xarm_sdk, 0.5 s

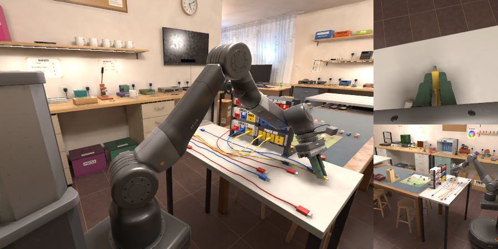R 533 -440 35, -21 -46 -86, -91 42 0, 11. Base. Camera -196 -368 399, 78 55 -30, 58 -82 0
arm.set_servo_cartesian([533.1, -439.6, 34.8, -179.7, -30.4, -114.7])
arm.set_gripper_position(83)
base.move(0.0, 0.0, 0.0)

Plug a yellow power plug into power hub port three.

arm.set_servo_cartesian([560.6, -380.1, 67.6, -179.6, -30.1, -82.3])
arm.set_gripper_position(0)
